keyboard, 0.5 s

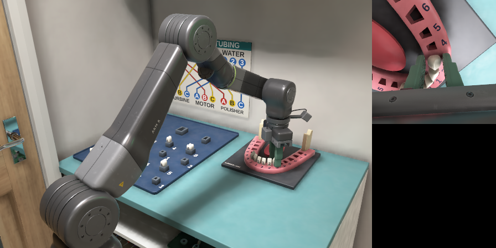R 262 547 955, 0 100 0, 19 0 -98, 26. Base. Camera 595, -1 40 92, 100 4 0

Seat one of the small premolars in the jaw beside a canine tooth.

> a22 r40 w6 e2
